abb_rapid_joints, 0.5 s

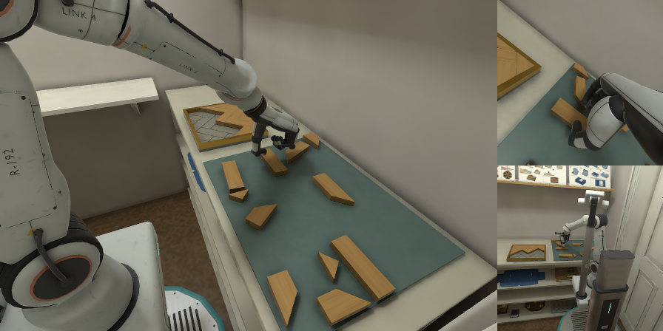R joints -27 7 115 -40 30 41, 593 237 895, 1 1 -100, 100 6 1, 26, tips 23 33 155, 23 99 156, 9 62 106, -14 57 94, -30 55 85. Torso joints 404. Base. Camera 272 -312 1326, 31 73 -61, 92 -39 0
MoveAbsJ [-27.1,6.8,115.4,-40.1,30.4,41.0], vmax, fine, tool0;
g_MoveTo 26.2;
Set_thumb [23.4,33.0,155.4];
Set_index [23.5,99.4,156.3];
Set_middle [9.2,61.7,105.8];
Set_ring [-14.2,56.8,94.0];
Set_little [-30.2,55.3,84.8];
Set_torso [404.1];
Set_base [0.0,0.0,0.0];

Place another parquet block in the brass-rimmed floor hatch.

MoveAbsJ [-27.1,7.7,115.7,-40.3,29.6,41.9], vmax, fine, tool0;
g_MoveTo 26.1;
Set_thumb [23.4,33.1,154.4];
Set_index [23.4,99.5,156.3];
Set_middle [9.1,61.7,105.9];
Set_ring [-14.1,56.9,94.3];
Set_little [-29.9,55.3,84.9];
Set_base [0.0,-0.1,0.0];
